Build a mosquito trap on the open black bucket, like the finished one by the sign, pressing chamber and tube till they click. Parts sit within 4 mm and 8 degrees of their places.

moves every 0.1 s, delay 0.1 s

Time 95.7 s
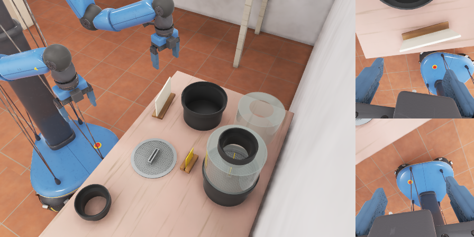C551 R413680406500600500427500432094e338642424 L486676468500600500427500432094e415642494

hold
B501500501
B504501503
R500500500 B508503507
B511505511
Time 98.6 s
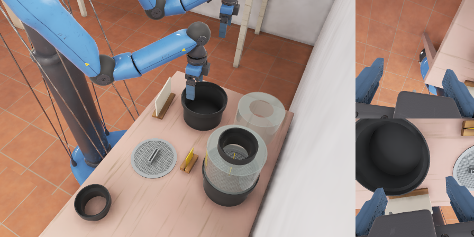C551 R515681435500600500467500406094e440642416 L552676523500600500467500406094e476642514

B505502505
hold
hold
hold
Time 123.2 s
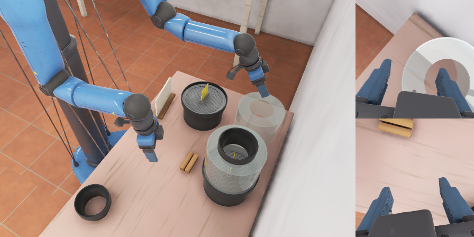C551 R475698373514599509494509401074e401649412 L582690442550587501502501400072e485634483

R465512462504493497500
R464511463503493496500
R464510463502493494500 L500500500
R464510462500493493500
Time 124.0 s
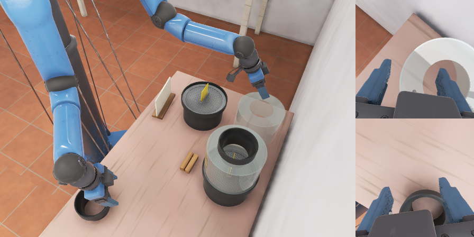C551 R443707340529594516519511402074e407649407 L583690442550587501502500400072e485634483

R473503468493494497500
R482502476494496498500
R491501488
hold
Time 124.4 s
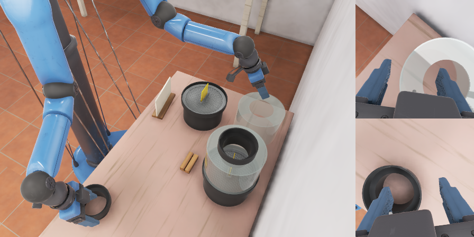C551 R432708327534594510527500404074e407649401 L582690442550587501502500400072e485634483

hold
hold
hold
L501511500
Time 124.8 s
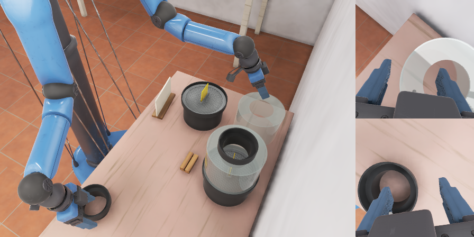C551 R432708327533594510527500404074e407649401 L583690443550587501502500400072e485634483

L501522500
L501525500
L500523500
L499522501
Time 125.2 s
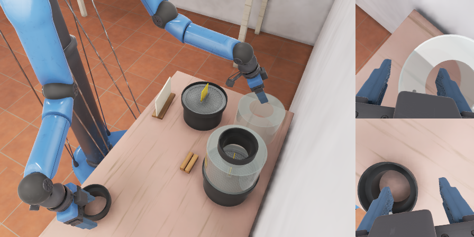C551 R432708327533594510527500404074e407649401 L583699442550587501502500400072e487633482

L499519500
L500510500
hold
hold
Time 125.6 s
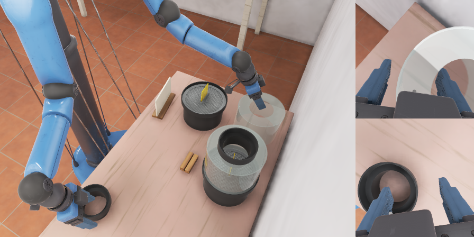C551 R432708327533594510527500404074e407649401 L583706443550587501502500400072e488632481

L499500500499500500460
hold
hold
hold
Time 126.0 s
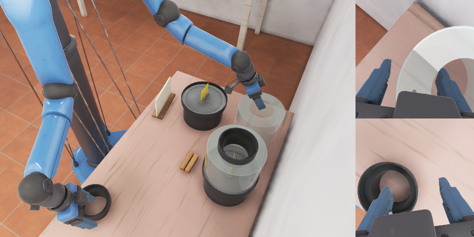C551 R432708327533594510527500404074e407649401 L583706443550587500502499400071e488632482

hold
hold
hold
hold
L500487501
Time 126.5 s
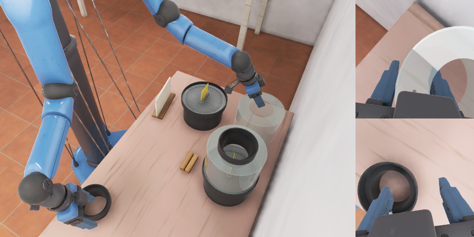C551 R432708327533594510527500404074e407649401 L583706442550587501502500400048e488632482

L501474501500500499500
L501460502498500497500
L498452504497500496500
L494449507498500496500
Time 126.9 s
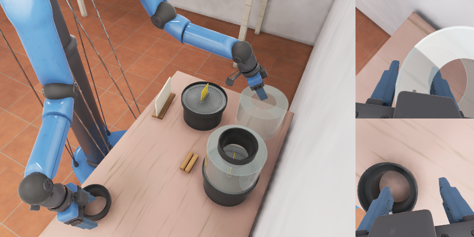C551 R432708327533594510527500404074e407649401 L583693443552585499501498400048e484635484

L490450510499499497500
L484453513
L478456514500500500500
L471461515500500501500
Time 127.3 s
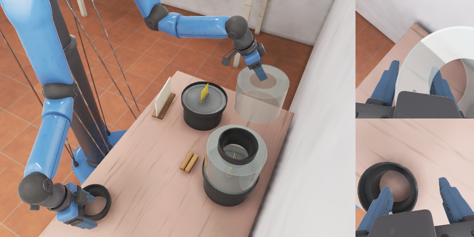C551 R432708327533594510527500404074e407649401 L577672448555583498502497400048e478639488

L465466515501499502500
L459472515501499503500
L455479515501500503500
L453487514501500503500
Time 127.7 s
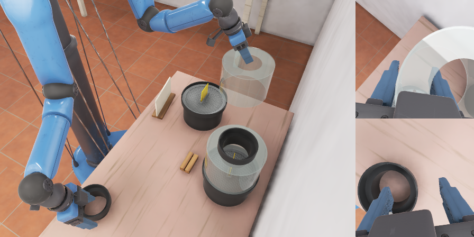C551 R432708327533594510527500404074e407649401 L560658455552585499502498400048e470643492

L451494513
L450501511
L452505509500500501500
L461507506
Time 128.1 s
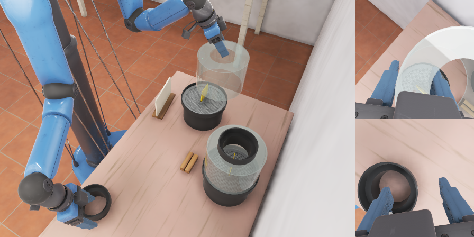C551 R432708327533594510527500404074e407649401 L539656460551586500502499400048e456648499

L473507504
L486505502
hold
L500500500
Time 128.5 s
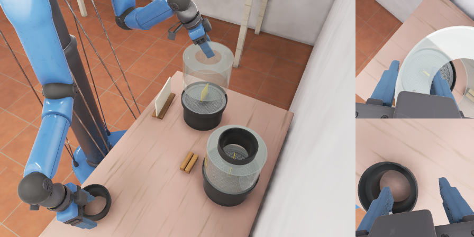C551 R432708327533594510527500404074e407649401 L529659461550586500502499400048e447649505

hold
L500501500
L499510501498500500500
L499521502496500501500
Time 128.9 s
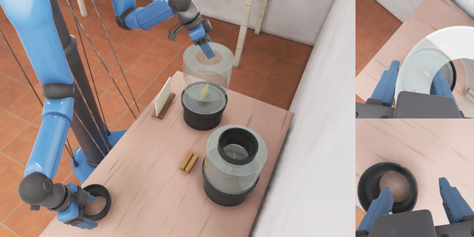C551 R432708327533594510527500404074e407649401 L529660461550587500502499400048e447649505

L500527503495500501500
L500528502495500501500
L500524501496500500500
L500518501
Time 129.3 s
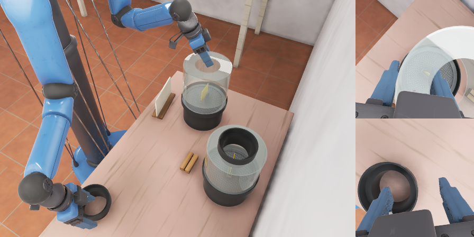C551 R432708327533594510527500404074e407649401 L529672462549587495502493400048e441649510

L499512500
L499507500
L500503502
L501502504500500500500
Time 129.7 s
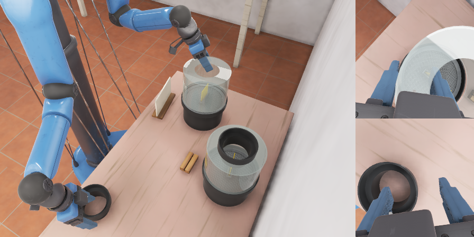C551 R432708327533594510527500404074e407649401 L529677463549587494502492400048e439649512

L500502502503500500500
L499503497505500499500
L499504494504500499500
L499504494503500500500
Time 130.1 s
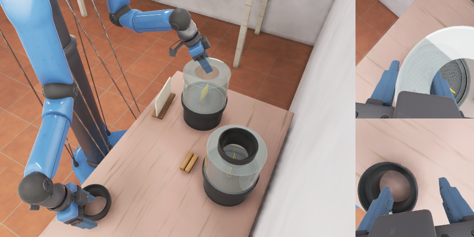C551 R432708327533594510527500404074e407649401 L529679462550587499502498400048e440649511

L499503497
hold
hold
hold
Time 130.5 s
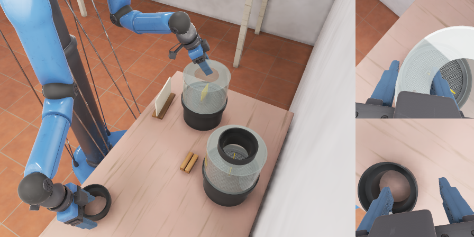C551 R432708327533594510527500404074e407649401 L529679461550587500502499400048e440649511

L500501500500500500540
L500501500500500500540
L500501500500500500540
L500501500500500500540
L500500500500500500533
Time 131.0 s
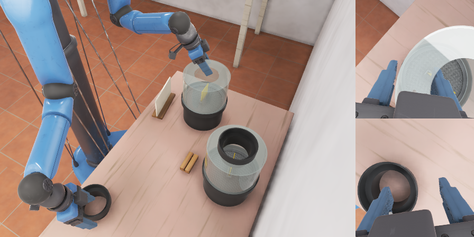C551 R432708327533594510527500404074e407649401 L529680461550587501502500400061e440649511

hold
hold
hold
hold
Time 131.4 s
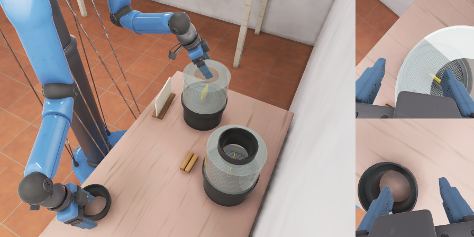C551 R432708327533594510527500404074e407649401 L529680461550587501502500400094e440649511

hold
L500498500
L500487500
L500475500
L500470497
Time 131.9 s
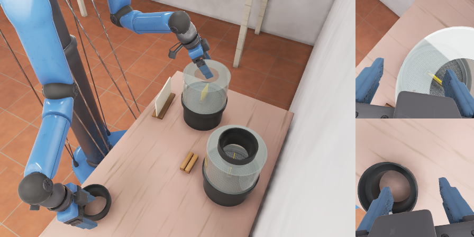C551 R432708327533594510527500404074e407649401 L529677461550587501502500400094e441649510

L500471492
L499481481
L498492471
L497499467
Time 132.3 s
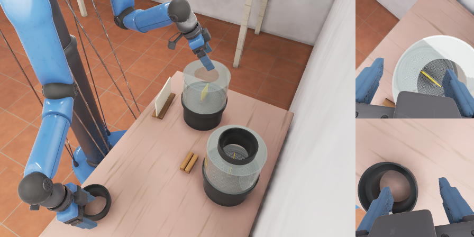C551 R432708327533594510527500404074e407649401 L529666457550587501502500400094e446649505

L498503469
L499509482
L499514494
L499514500
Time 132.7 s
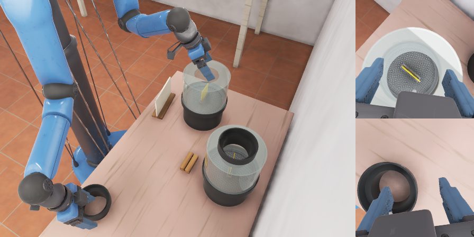C551 R432708327533594510527500404074e407649401 L528667445550587501502500400094e450649500

L499510501
L499512501
L500515501
hold
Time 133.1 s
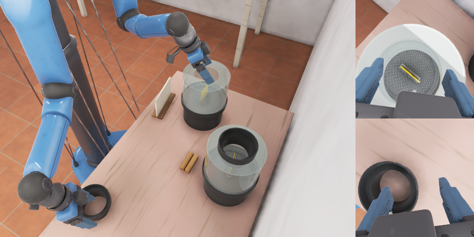C551 R432708327533594509527500404074e407649401 L528670445551586501502500400094e449649501

L500515501
hold
hold
R502507500500499500460 L500503501
R502515500500499500460 L499491503
